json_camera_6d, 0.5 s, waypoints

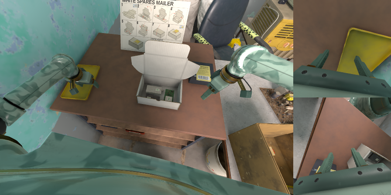R 282 -17 552, -14 49 86, -83 41 -37, 56. L -318 -68 674, 3 28 96, -99 -9 6, 81. Base. Head 13 59. Camera 583, 0 -51 -86
{"right": {"position": [0.282, -0.017, 0.552], "rotation": [0.536, 0.768, -0.350, -0.832, 0.411, -0.372], "gripper": 0.056}, "left": {"position": [-0.318, -0.068, 0.674], "rotation": [-0.099, 0.956, -0.276, -0.995, -0.086, 0.058], "gripper": 0.081}, "base": [0.000, 0.000, 0.000], "head": [0.235, 1.032]}

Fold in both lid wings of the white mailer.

{"right": {"position": [0.282, -0.017, 0.552], "rotation": [0.536, 0.768, -0.350, -0.832, 0.411, -0.372], "gripper": 0.056}, "left": {"position": [-0.318, -0.056, 0.693], "rotation": [-0.102, 0.956, -0.275, -0.994, -0.090, 0.058], "gripper": 0.067}, "base": [0.000, 0.000, 0.000], "head": [0.234, 1.032]}
